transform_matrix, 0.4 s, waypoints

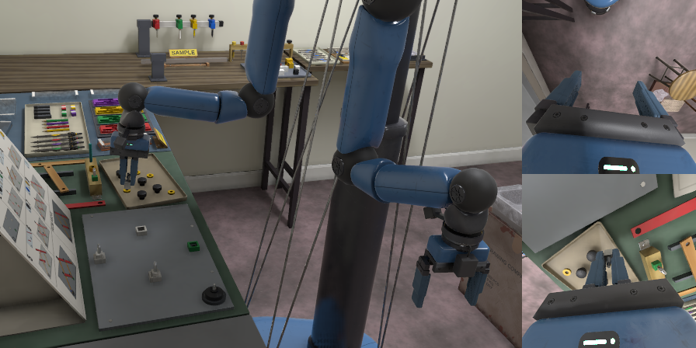R 435 -279 865, 10 3 -99, 91 -41 8, 15. L 80 498 938, 0 0 -100, -94 34 0, 94. Base. Camera 835 1076 1604, -46 -77 -45, -88 48 7
right matrix: 0.402 0.911 0.097 0.435 0.913 -0.406 0.031 -0.279 0.068 0.076 -0.995 0.865; gripper: 0.015
left matrix: -0.344 -0.939 -0.001 0.080 -0.939 0.344 0.001 0.498 0.000 0.001 -1.000 0.938; gripper: 0.094
base: 0.000 0.000 0.000

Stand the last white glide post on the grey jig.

right matrix: 0.214 0.967 0.140 0.451 0.969 -0.228 0.092 -0.142 0.121 0.116 -0.986 0.870; gripper: 0.009
left matrix: -0.344 -0.939 -0.001 0.080 -0.939 0.344 0.000 0.498 0.000 0.001 -1.000 0.938
